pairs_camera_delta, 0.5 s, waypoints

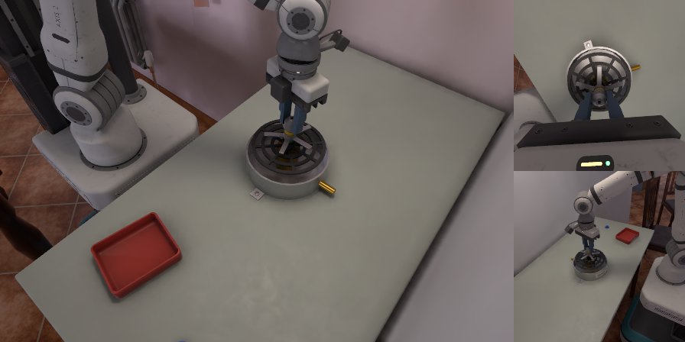R 67 -96 668, -1 62 78, 61 62 -49, 26. Camera 604, 1 -62 -79

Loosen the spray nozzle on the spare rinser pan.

position x=+0 y=-1 z=-1 rotation rx=+0.2 ry=-38.7 rz=-48.7 grip=-26
